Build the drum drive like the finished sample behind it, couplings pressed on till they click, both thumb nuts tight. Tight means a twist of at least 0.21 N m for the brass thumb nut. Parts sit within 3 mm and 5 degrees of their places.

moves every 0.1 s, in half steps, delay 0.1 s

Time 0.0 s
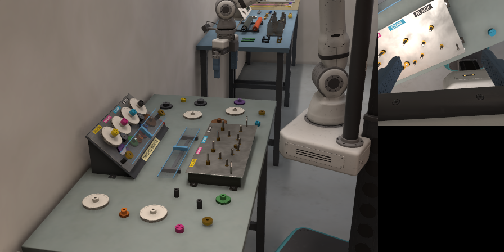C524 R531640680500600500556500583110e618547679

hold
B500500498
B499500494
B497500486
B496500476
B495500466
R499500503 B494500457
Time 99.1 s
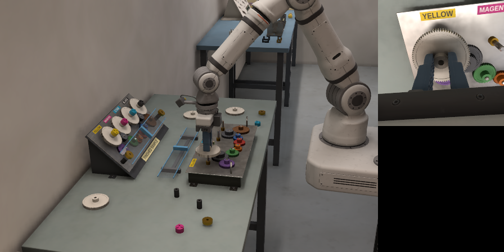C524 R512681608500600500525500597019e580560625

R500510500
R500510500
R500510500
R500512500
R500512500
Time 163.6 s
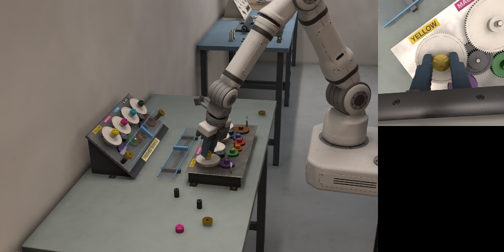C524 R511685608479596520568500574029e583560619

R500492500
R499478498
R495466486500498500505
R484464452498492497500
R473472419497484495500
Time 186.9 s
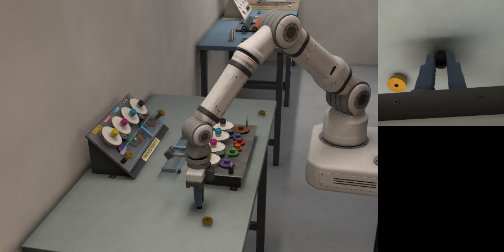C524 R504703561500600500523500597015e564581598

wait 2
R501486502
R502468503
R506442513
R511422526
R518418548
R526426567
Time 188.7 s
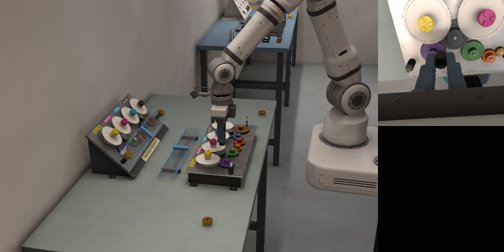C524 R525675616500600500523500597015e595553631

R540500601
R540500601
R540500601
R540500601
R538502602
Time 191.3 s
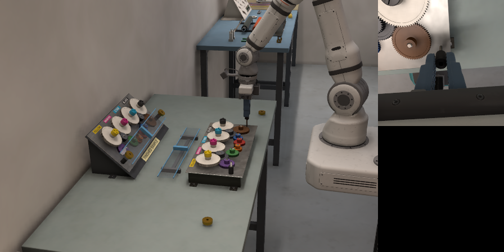C524 R550684681500600500523500597015e602552652

R502510499
R500512500
R500512500
R500512500
R500510500
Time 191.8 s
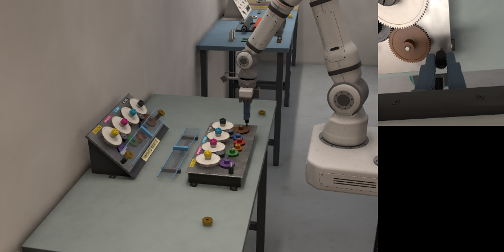C524 R550686681500600500523500597015e599553653

R500510500
R500512500
R500512500
R500510500
R500510500
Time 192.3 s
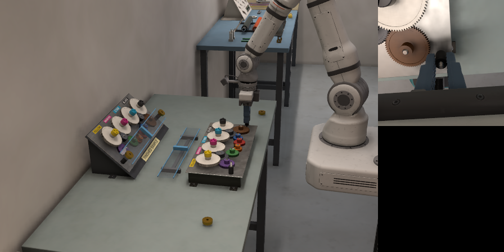C524 R550690681500600500523500597015e597554655

R500510500
hold
R500502500
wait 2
R500502500500500500510
R500502500500500500509
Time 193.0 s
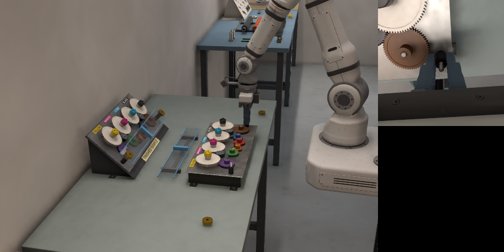C524 R550691681500600500523500597015e596554655

hold
hold
R500496500
R500484500
R496468498
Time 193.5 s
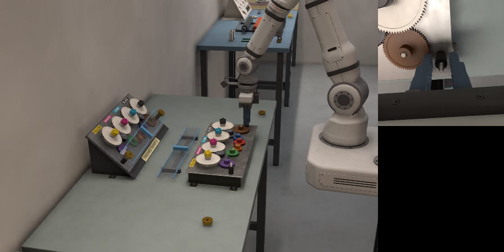C524 R550691681500600500523500597024e597554655

R482446491
R460436481
R436448466
R415470457
R404488452
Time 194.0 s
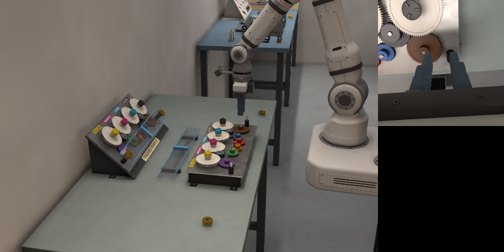C524 R540678675500600501523499597024e599552649

R403498450
R404502452
R404506452
R404510452
R404514452
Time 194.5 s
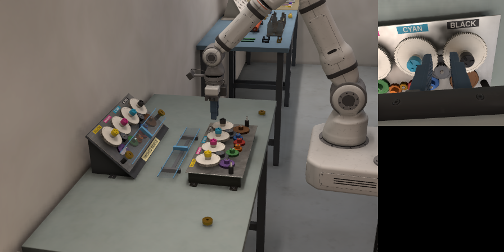C524 R514678662500600501523499597024e582559646

R406522451
R410530453
R421544459
R437552468
R461548483
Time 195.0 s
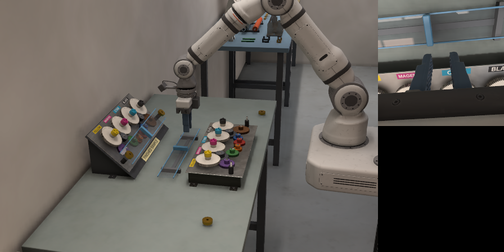C524 R491686650500600501523499597024e564572643

R485534493
R497516499
R500504500
hold
hold
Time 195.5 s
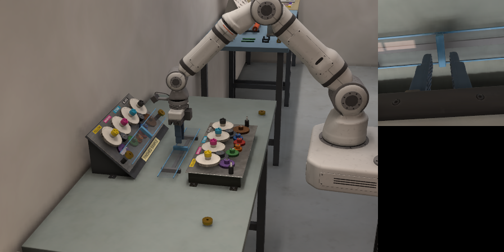C524 R488692648500600500523500597024e560575642

hold
R500500500
R500506500
R501514502
R501528502
R500536500
R500530500500498500500
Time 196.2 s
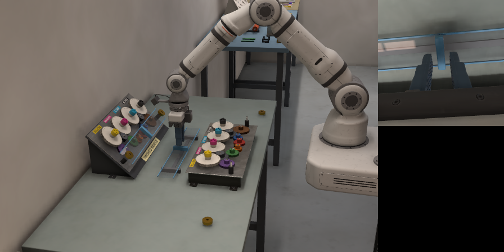C524 R488698648500600500523500597024e558577643

R500520500
hold
R500502500
R500498500500500500477
hold
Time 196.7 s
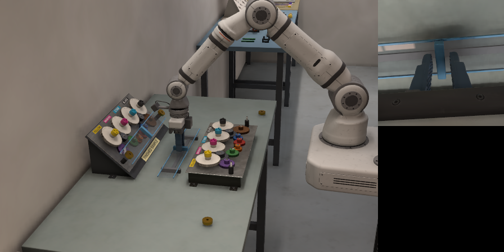C524 R488700648500600500522500597024e557578643

R500500500
hold
hold
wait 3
R502488499
R502472499
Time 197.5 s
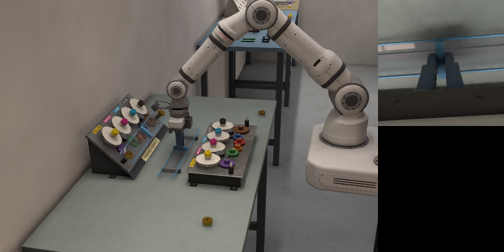C524 R488700648500600500522500597012e557578643

R511444498
R521424495
R542418491
R564428483
R581444481
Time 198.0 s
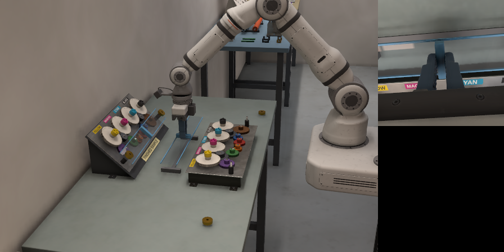C524 R494684647500600500522500597012e570566641

R592460478
R598476477
R600488475
R600496475
R600500475
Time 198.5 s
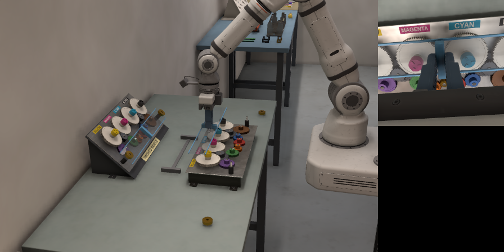C524 R522676640499600500522500597012e591554638

R593508477
R583514480
R554520487
R527520494
R508512497
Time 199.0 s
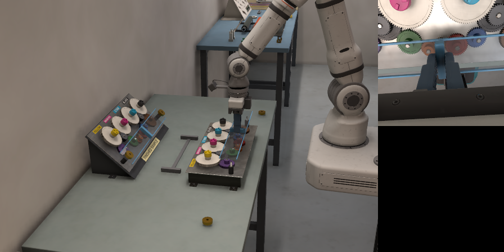C524 R540680636500600500522500597012e601551636

hold
hold
R500500500
hold
R500502500
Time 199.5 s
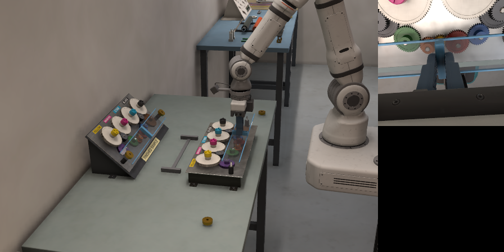C524 R540681636500600500522500597012e601551636

R498504501
R498508501
R500510500
R503510501
R500510500498500501500
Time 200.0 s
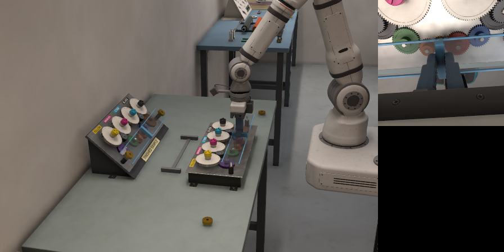C524 R540683636500600500522500597012e599552636

R500510500
R500510500
R500510500
R500510500
hold
